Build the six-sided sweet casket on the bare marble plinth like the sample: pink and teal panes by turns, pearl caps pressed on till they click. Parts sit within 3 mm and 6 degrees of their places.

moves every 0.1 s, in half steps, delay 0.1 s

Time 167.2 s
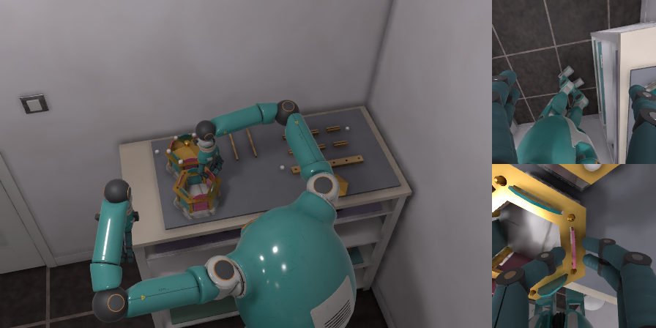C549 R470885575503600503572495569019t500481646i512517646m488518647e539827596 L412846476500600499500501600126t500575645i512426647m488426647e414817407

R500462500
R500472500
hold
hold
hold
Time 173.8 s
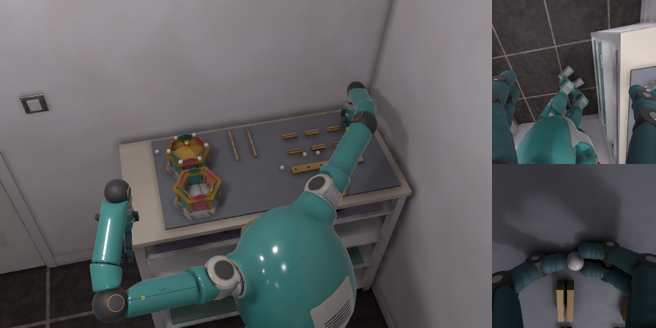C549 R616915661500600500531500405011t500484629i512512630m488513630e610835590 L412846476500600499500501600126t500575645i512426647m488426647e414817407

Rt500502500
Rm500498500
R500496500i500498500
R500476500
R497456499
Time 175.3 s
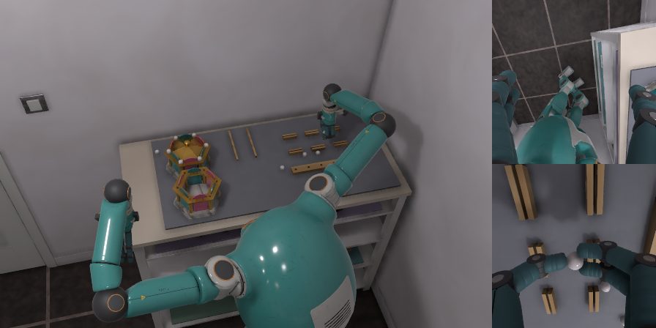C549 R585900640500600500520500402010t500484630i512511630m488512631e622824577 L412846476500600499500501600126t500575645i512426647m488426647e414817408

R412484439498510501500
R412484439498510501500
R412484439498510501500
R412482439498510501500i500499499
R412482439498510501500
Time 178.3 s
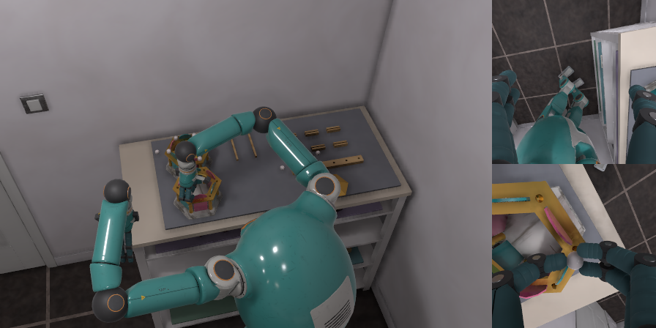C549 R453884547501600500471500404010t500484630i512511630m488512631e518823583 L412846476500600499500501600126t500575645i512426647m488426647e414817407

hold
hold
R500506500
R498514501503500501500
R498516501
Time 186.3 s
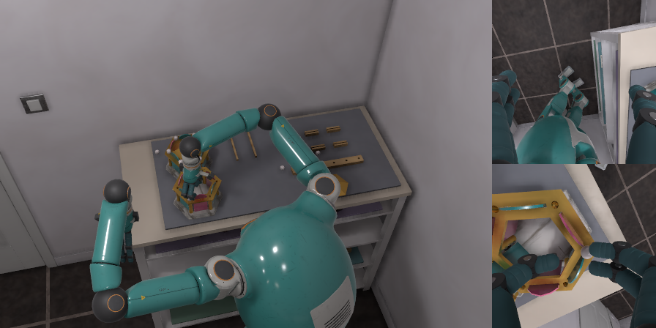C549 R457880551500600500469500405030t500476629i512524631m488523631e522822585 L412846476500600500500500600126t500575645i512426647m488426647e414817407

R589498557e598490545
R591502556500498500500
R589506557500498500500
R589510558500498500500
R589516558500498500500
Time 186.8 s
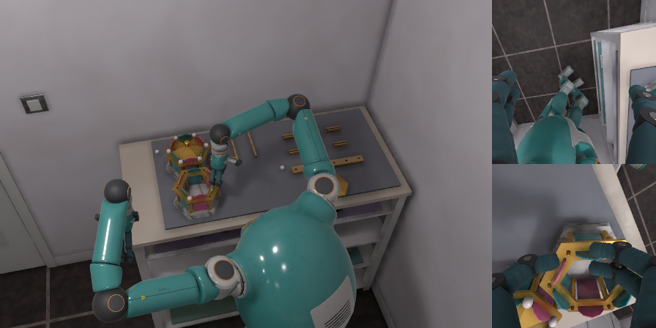C549 R481881567498600500471500404031t500476630i512524631m488523631e548821597 L412846476500600500500500600126t500575645i512426647m488426647e414817407

R587522557500496500500
R586528555
R588528555500498500500
R589528557
R586528555501498502500
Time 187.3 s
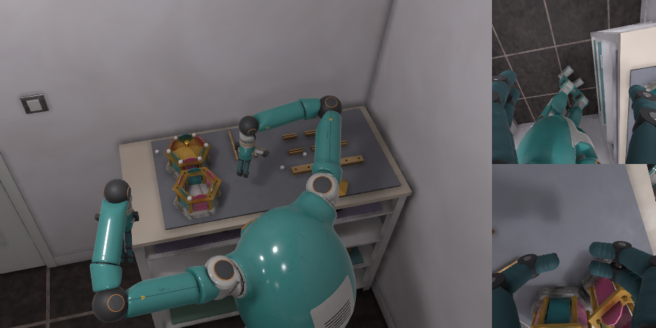C549 R506887583497600500474499403031t500476630i512524631m488523631e578825600 L412846476500600500500500600126t500575645i512426647m488426647e414817407

R586528555
R587526557502496499500
R587526557502496499500
R586528555501498502500
R587528557501498502500
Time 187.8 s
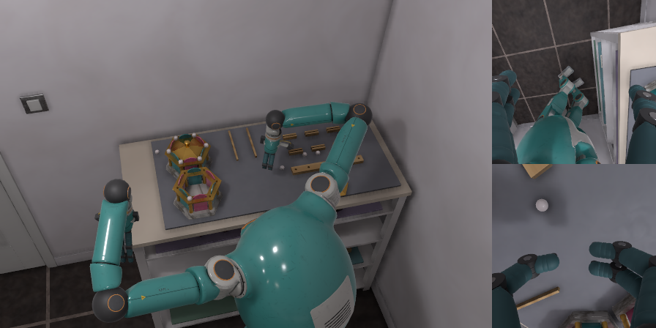C549 R529895598496600500476499403031t500476630i512524631m488523631e604826591 L412846476500600500500500600126t500575645i512426647m488426647e414817407

R587526557
R587526557502498499500
R587528557503498501500
R586528555501498502500
R583526552500498500500e527500474
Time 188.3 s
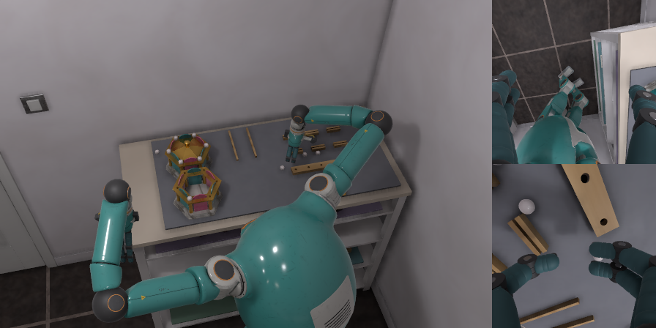C549 R553902614494600501478499402031t500476630i512524631m488523631e619824580 L412846476500600500500500600126t500575645i512426647m488426647e414817407

R567522543502498499500
R546516531503498501500
R525510517
R508504506
hold
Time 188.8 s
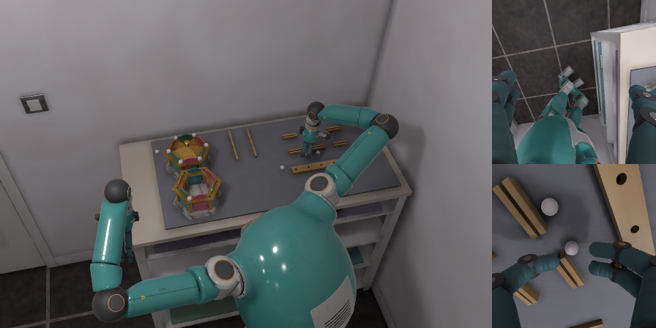C549 R567907623494600501480499402031t500476630i512524631m488523631e623824575 L413846476500600500500500600126t500575645i512426647m488426647e414817407

hold
R497514503t500506500i500495500m500496500
R496528506t500507500m500495500
R497532505499500498500i500495500m500495500
R497530505i500495500m500495500
R499522503i500495500m500495500
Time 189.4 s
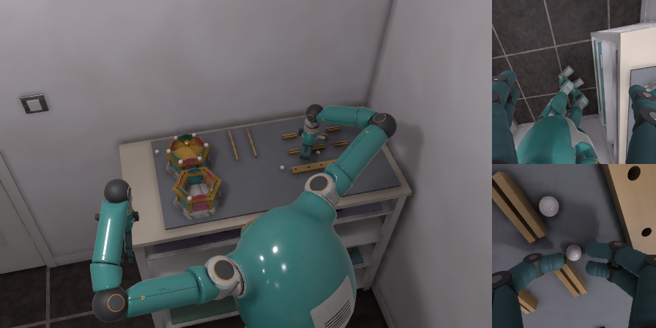C549 R566912624494600501480500402020t500482630i512519631m488519631e622824578 L412846476500600499500501600126t500575645i512426647m488426647e414817407

R500512500502498499500t500502500i500495500m500495500
Rt500503500m500497500
R500502500500500500500t500500499i500498499
Rt500502498i500497499m500498499
Rt500502498m500497499
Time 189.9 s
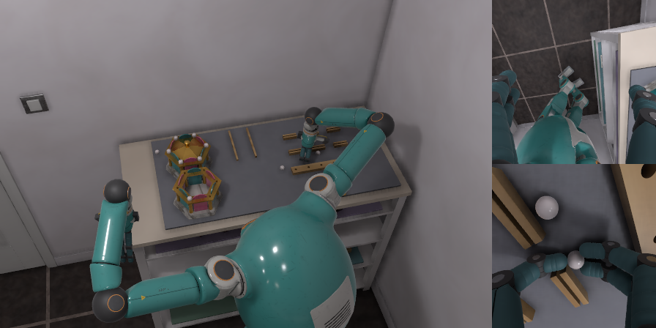C549 R566915624495600501480500402012t500484630i512514630m488514631e621825579 L412846476500600500500500600126t500575645i512426647m488426647e414817407

hold
Ri500498500
Rt500502500
hold
R500496500
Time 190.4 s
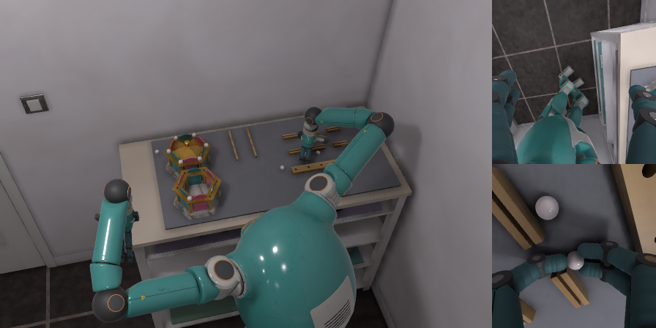C549 R566915624495600501480500402010t500485628i512512630m488512630e621825579 L412846476500600499500501600126t500575645i512426647m488426647e414817407

R500478500
R497458499t500501500
R486456490500496500500m500499500
R471462478500492500500
R450470464500486500500t500501500i500499500
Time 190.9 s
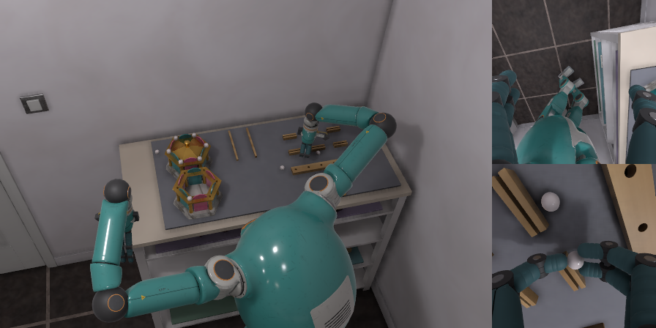C549 R565908623494600501481500402010t500485629i512512630m488512630e622824577 L413846476500600499500501600126t500575645i512426647m488426647e414817407

R433474451500482500500
R424476443500478500500
R419476441498476501500t500500499
R419478441498478501500
R418478439498478501500
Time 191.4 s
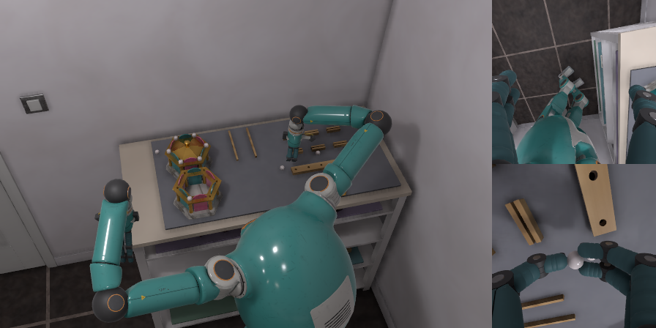C549 R547900610494600501499500400010t500485630i512512631m488512630e617824581 L412846476500600499500501600126t500575645i512426647m488426647e414817407

R421476440498478501500t500501500m500500501
R421476440500476500500e441502539
R421478440500476500500e433500540
R418476439498478501500e424498538
R418478439498478501500m500499499e417494535
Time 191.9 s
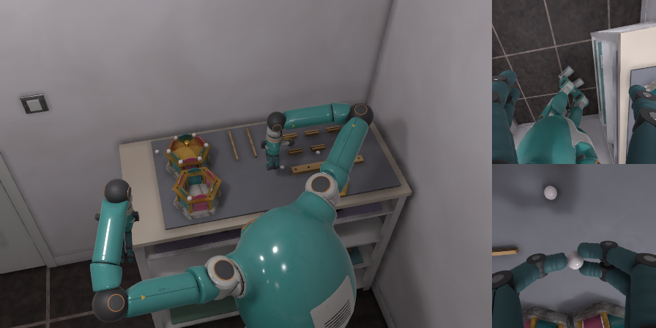C549 R525894593495600500521501402011t500484629i512512631m488513631e602826592 L413846476500600499500501600126t500575645i512426647m488426647e414817408

R419478441500478500500
R419476441500478500500
R419476441498476501500
R421476440498476501500
R421476442498478501500
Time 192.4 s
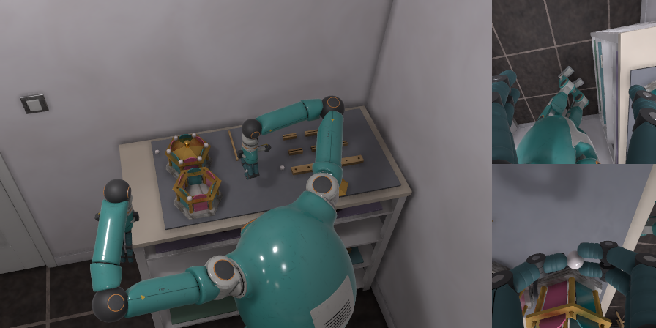C549 R503887576495600498541500409011t500484630i512512631m488512631e577824600 L412846476500600499500501600126t500575645i512426647m488426647e414817407

R419478441500478500500e402488497
R419478441501476502500e399488488
R419480441501476502500e403490482
R424486443498478501500e408494476
R435496452498482501500
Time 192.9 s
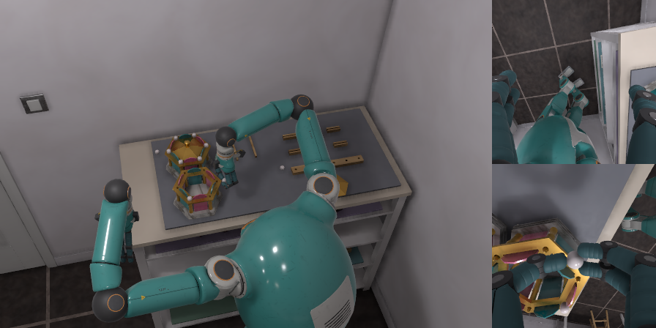C549 R481881560496600497560500420011t500484630i512512631m488512631e549822598 L412846476500600499500501600126t500575645i512426647m488426647e414817408

R452506464501486502500
R472520480501492502500
R489528491
R497522499
hold
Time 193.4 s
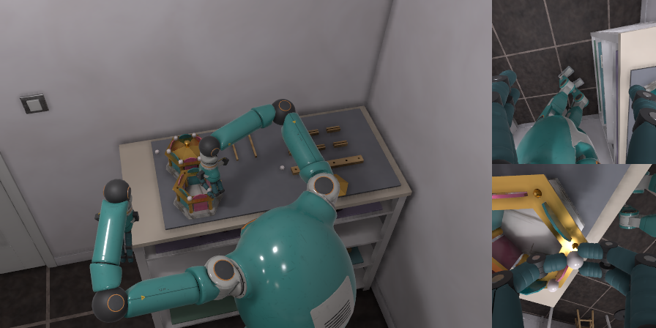C549 R469884551496600496568500427011t500484630i512512631m488512631e535824593 L412846476500600499500501600126t500575645i512426647m488426647e414817407

hold
hold
R502506499
R502512499501500502500
R500514500
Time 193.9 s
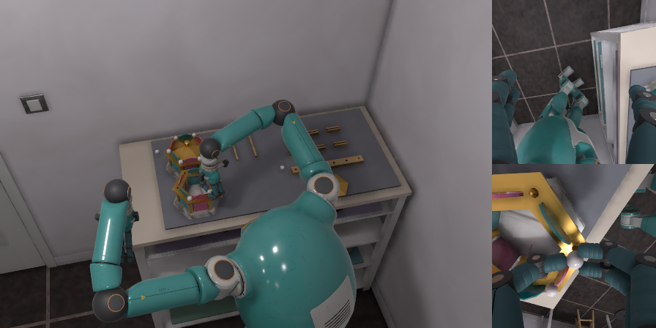C549 R470886551496600496568500427011t500484630i512512631m488512631e535825594 L412846476500600499500501600126t500575645i512426647m488426647e414817407

R500514500
R500512500502500499500
R500510500
hold
hold
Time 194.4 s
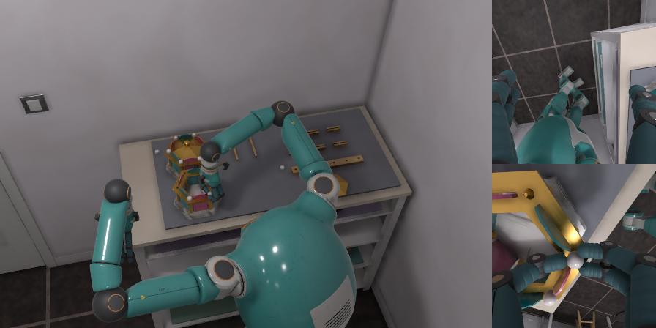C549 R470889551495600497568501427011t500484630i512512631m488512631e535826594 L412846476500600499500501600126t500575645i512426647m488426647e414817407

hold
R500500500
R500502500t500500499i500499500
Rt500498500i500502500m500502500
R500500500t500497500i500503500m500503500
R500490500t500496500i500505500m500505500
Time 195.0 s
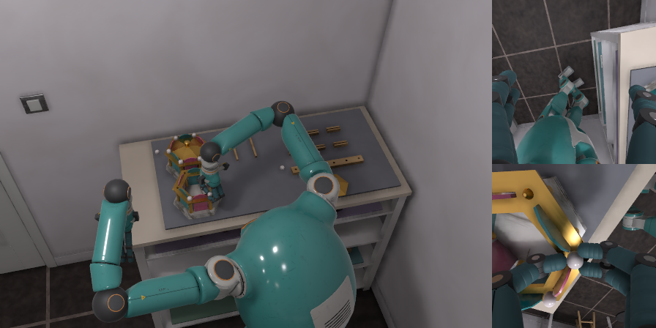C549 R470890551495600497568501427011t500484629i512512631m488512631e535826594 L412846476500600499500501600126t500575645i512426647m488426647e414817407

R500482500
R498480501503502495500t500499500i500504500m500503500
R497482499505502490500m500502500
R499490496504502492500
hold
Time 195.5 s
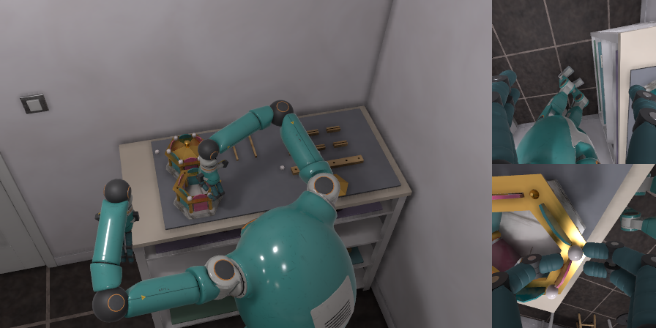C549 R469886551499600499568500427020t500480629i512517631m488517631e533824592 L413846476500600499500501600126t500575645i512426647m488426647e414817407

R500500500
hold
Rt500505500i500496500m500495500
R500500500t500506500i500495500
Ri500495500m500495500
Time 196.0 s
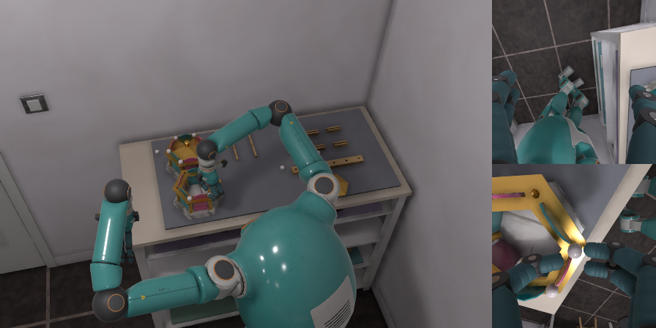C549 R469885551500600500567500426019t500481630i512518631m488517631e532823592 L413846476500600499500501600126t500575645i512426647m488426647e414817407

Rt500504500i500495500m500495500
Rt500503500
Rt500501499i500498499m500498499
Rt500507495i500493496m500493496
Rt500501499i500498499m500497499
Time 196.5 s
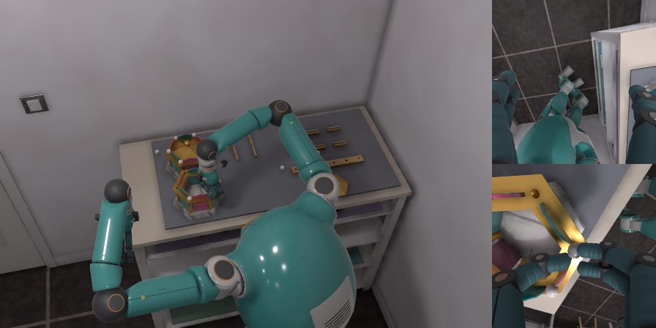C549 R469885551500600500567500426006t500488629i512511630m488510630e532823592 L412846476500600499500501600126t500575645i512426647m488426647e414817407

Rt500505497i500495498m500495498
Rt500498503i500503502m500503502
R500502500
hold
Rt500498501
Rt500499500
R500502500
hold
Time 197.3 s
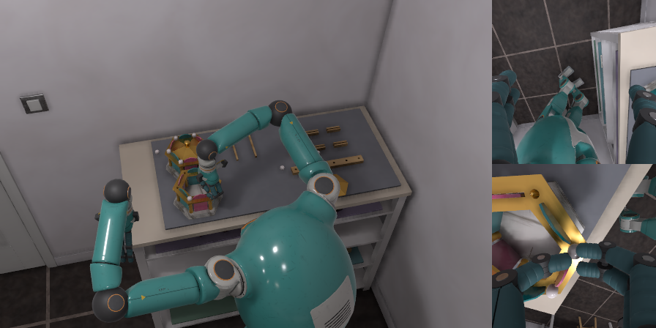C549 R469885551500600500567500426004t500489630i512510630m488510630e532824592 L412846476500600499500501600126t500575645i512426647m488426647e414817407

R500502500
R500506500
R500512500
R500518500
R500522500
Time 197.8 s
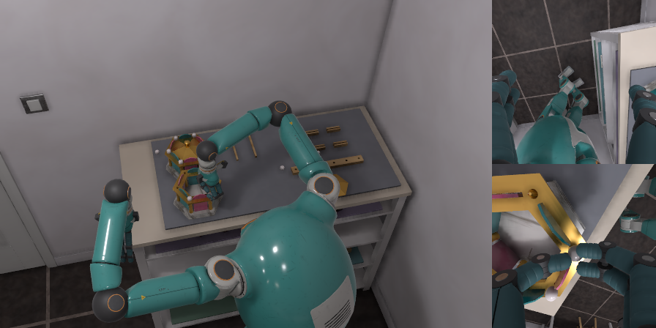C549 R469887551500600500567500426004t500489629i512510630m488510630e532824592 L412846476500600499500501600126t500575645i512426647m488426647e414817407

R502530499
R502534499
R503534501t500503500i500499501m500498500
R503534501
hold
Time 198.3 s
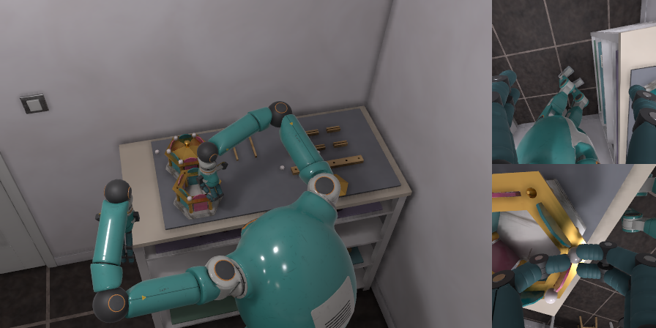C549 R469888551498600500567501426005t500488627i512510627m488510628e532825592 L413846476500600499500501600126t500575645i512426647m488426647e414817407

Rm500498502
R503530501
R503520501
R503508501
R503506501
hold
R502508499
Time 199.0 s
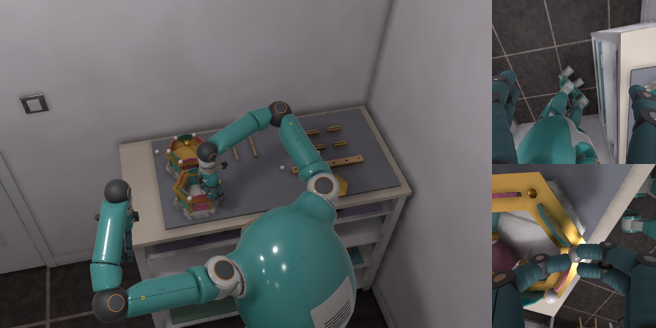C549 R469887551499600500567500426005t500488628i512511629m488510629e532825592 L412847476500600499500501600126t500575645i512426647m488426647e414817407

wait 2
R500508500t500502500m500499500
R500504500t500501500i500500501
R503500501
Rm500500501
R500500500
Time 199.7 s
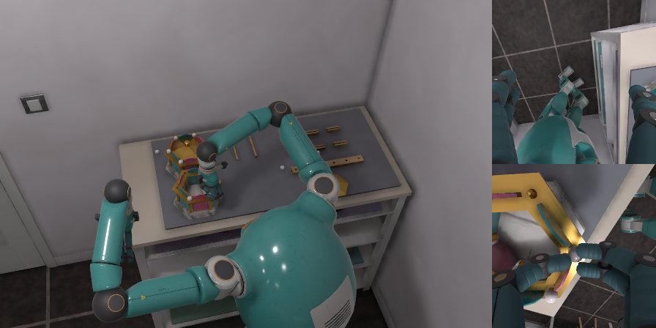C549 R469887551500600500567500426005t500488628i512510630m488510630e532825592 L412846476500600499500501600126t500575645i512426647m488426647e414817407

hold
hold
R500506500t500500501
R500510500t500498501i500502500m500502500
Rt500495501i500505501m500506500
Rt500492501i500507501m500508501
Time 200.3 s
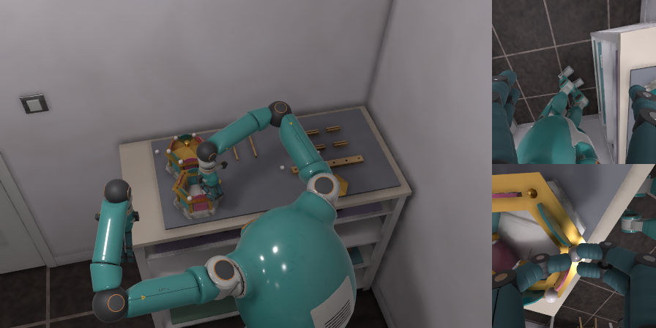C549 R469887551499600500567500426005t500488629i512511629m488510630e532825592 L413846476500600500500500600126t500575645i512426647m488426647e414817407

Ri500507501m500508501
hold
Ri500502500m500502500
hold
R500496500t500497500i500503500m500503500
R501478502t500495500i500505500m500505500
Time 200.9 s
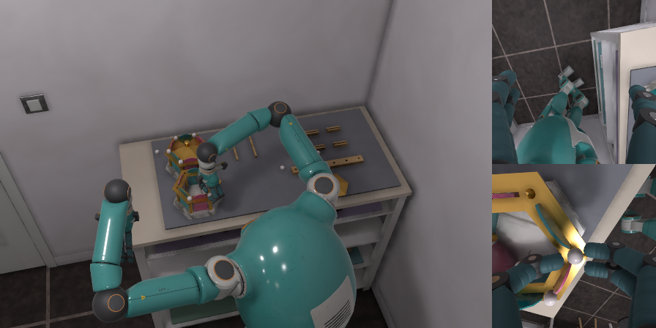C549 R469888551500600500567500426020t500481629i512518630m488518630e532825592 L413846476500600500500500600126t500575645i512426647m488426647e414817407

R503460503
R516464511502496499500
R535476522502492499500e537482511
R555488538499488498500i500501500e562490521
R572498550501484497500e581498527
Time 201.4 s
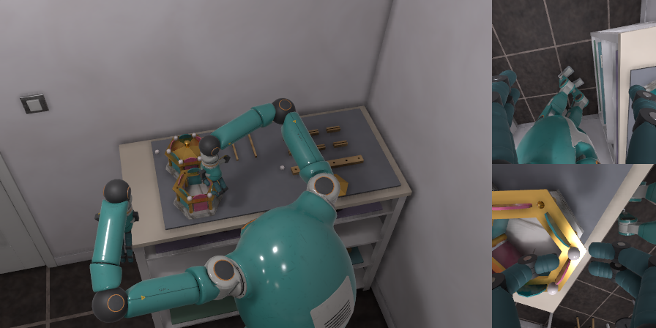C549 R473881553500600501569500428030t500476629i512523630m488523631e537821593 L412846476500600499500501600126t500575645i512426647m488426647e414817407

R582508555502484499500
R586516555502484499500
R584518556504482499500
R584524556503482497500
R584524556503482497500
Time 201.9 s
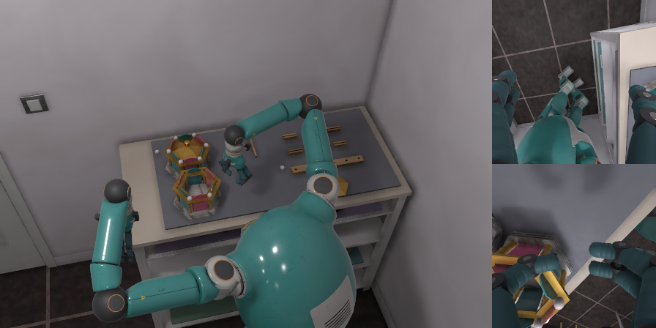C549 R495883568500600502580501440031t500476629i512523630m488523631e562823600 L413846476500600500500500600126t500575645i512426647m488426647e414817408

R584522556502482499500e602504491
R584522556502482499500
R584524556504482499500
R584526556503482497500
R582522557504482499500
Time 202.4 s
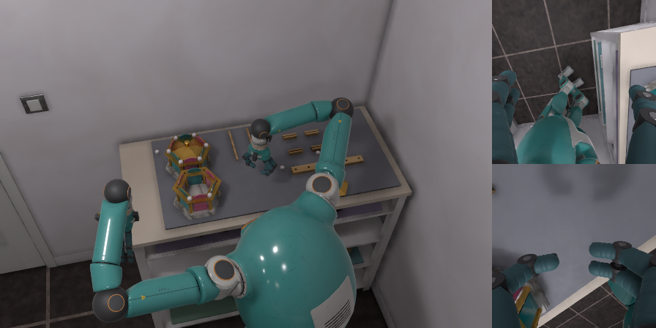C549 R518890584501600505589501454031t500476629i512523630m488523631e590825597 L413846476500600499500501600126t500575645i512426647m488426647e414817407

R582522557504482499500
R584522556504482499500
R585522558504482499500
R584522556504482499500
R584522556504482499500
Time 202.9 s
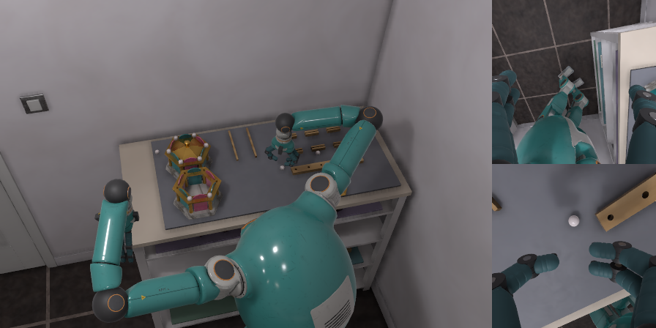C549 R541896600501600508595501470031t500476629i512523630m488523631e613824585 L413846476500600500500500600126t500575645i512426647m488426647e414817407

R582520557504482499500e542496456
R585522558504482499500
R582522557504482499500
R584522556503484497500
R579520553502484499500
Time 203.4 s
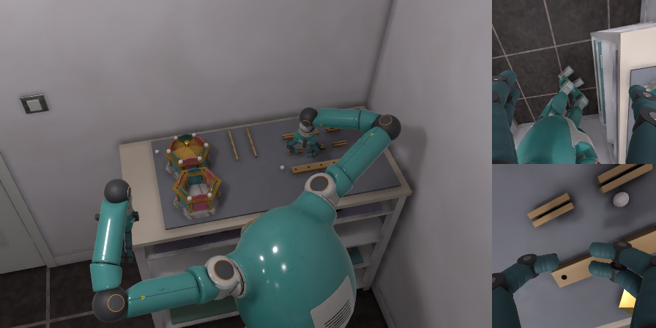C549 R564902616501599510599501486031t500476629i512523630m488523631e625822572 L413846476500600500500500600126t500575645i512426647m488426647e414817407

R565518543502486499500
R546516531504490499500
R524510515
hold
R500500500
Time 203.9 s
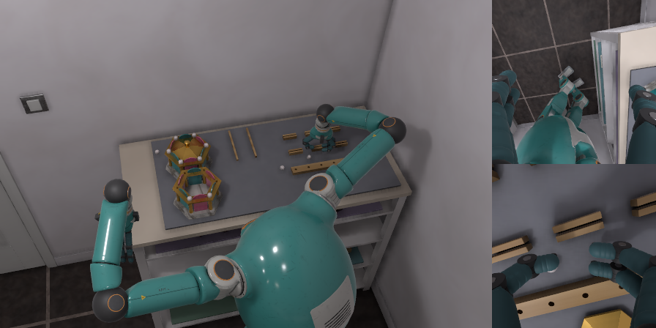C549 R579906626500599512600500497031t500476629i512523630m488523631e628821569 L413846476500600500500500600126t500575645i512426647m488426647e414817407

hold
hold
R485498492496492499500
R471498484491486499500
R461500477487482500500
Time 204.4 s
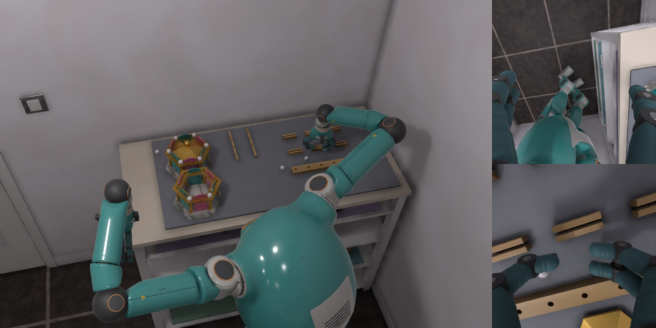C549 R578906625500599511600500499031t500476629i512523630m488523631e628821569 L413846476500600499500501600126t500575645i512426647m488426647e414817407

R458500474485482501500
R463502477489484499500
R471504484491488499500
R485502492496492499500
hold
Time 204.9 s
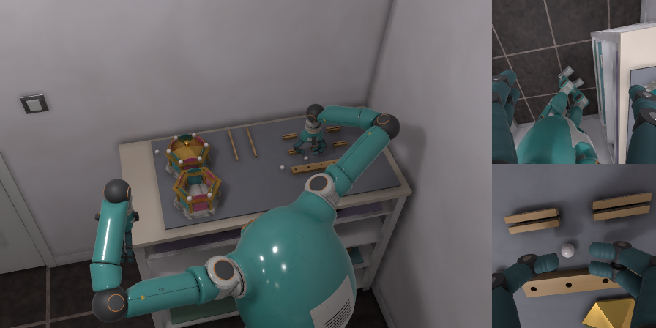C549 R569907619500600501599500514031t500476629i512523630m488523631e624823575 L412846476500600499500501600126t500575645i512426647m488426647e414817407

hold
R497516497498502501500t500505500i500496500m500496500
R494530494i500490500m500495500
R494536494500502500500t500505500i500495500m500495500
R497532497i500495500m500495500
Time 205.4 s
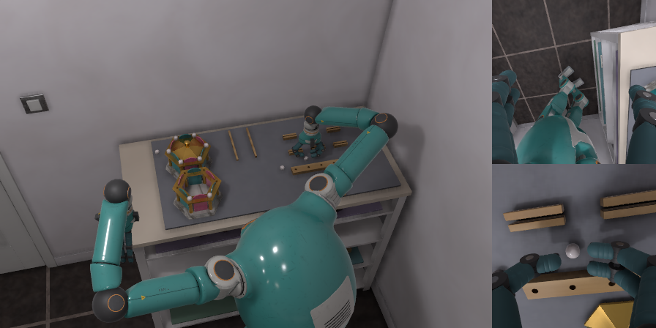C549 R567910618500600499599500515024t500479629i512520631m488521631e622823576 L413846476500600499500501600126t500575645i512426647m488426647e414817407

R499524498t500502500i500496500m500495500
R499514498t500502500m500496500
Rt500503500i500498500m500497500
Rt500499500m500499500
Rt500501499i500498499m500498499
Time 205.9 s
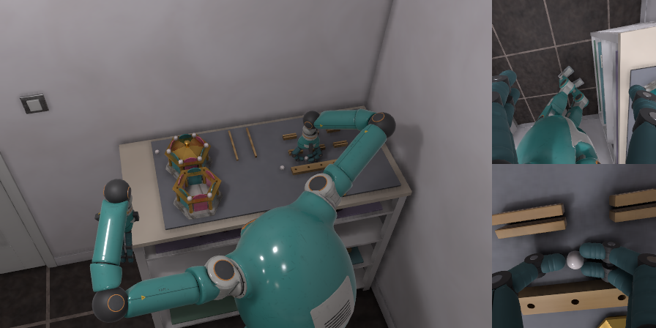C549 R567915618500600500599500514014t500483629i512514630m488514630e621824578 L413846476500600500500500600126t500575645i512426647m488426647e414817407

Rt500502499i500497499m500497499
hold
Ri500498500
Rt500502499i500498500
hold
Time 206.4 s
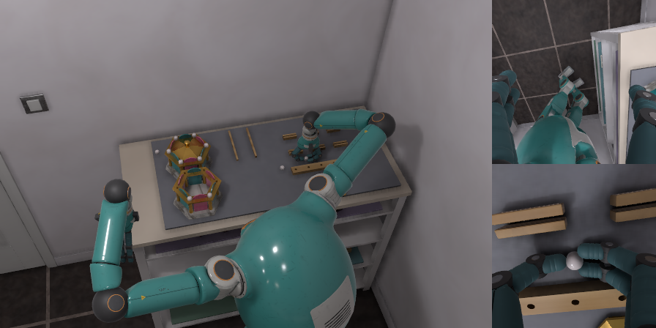C549 R567915618500600500599500514011t500484628i512512629m488512629e621824578 L412846476500600499500501600126t500575645i512426647m488426647e414817407

R500498500t500502499i500498500m500498500
R497482499
R490464497t500502500
R472462486
R449468473500498500500m500499500
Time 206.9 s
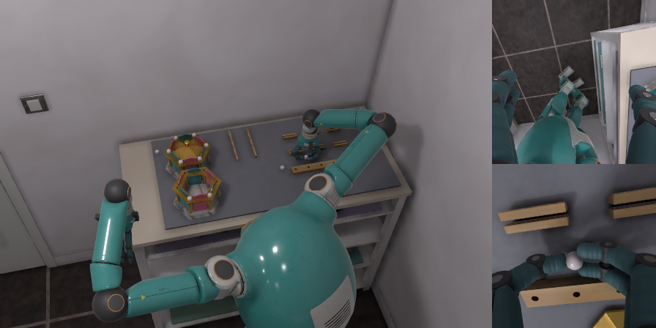C549 R566911617500600500599500514010t500484628i512511630m488511630e622823577 L412846476500600499500501600126t500575645i512426647m488426647e414817407

R428470463t500501500
R416470457500498500500
R411470454498498501500i500499500
R410468452498498501500m500499500
R410468452t500501500m500499500e441506543
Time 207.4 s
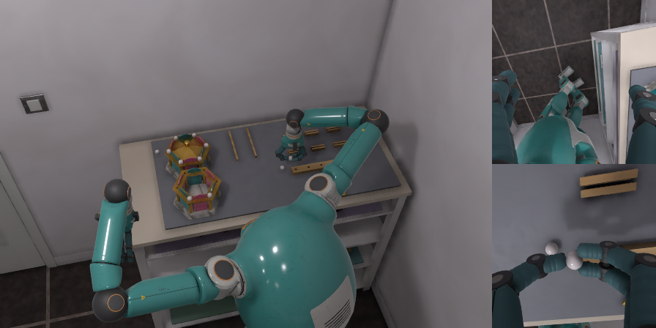C549 R547903607500600500599500516010t500484629i512511630m488511630e615825583 L412846476500600499500501600126t500575645i512426647m488426647e414817407

R411468454500498500500m500500499e434504543
R411468454500496500500m500500499e427502541
R410470452e418498538
R409468455498498501500m500500501
R411470454
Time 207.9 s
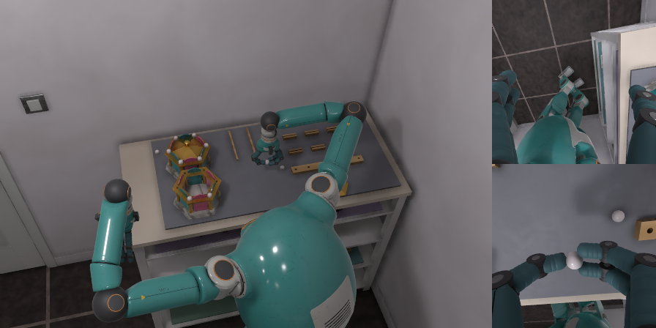C549 R522894594500600500598500518010t500484630i512511630m488512630e596826595 L412846476500600499500501600126t500575645i512426647m488426647e414817408

R411470454500498500500
R411468454500498500500m500499500
R411470454500498500500
R411470454e401486500
R411472454498498501500e403486493
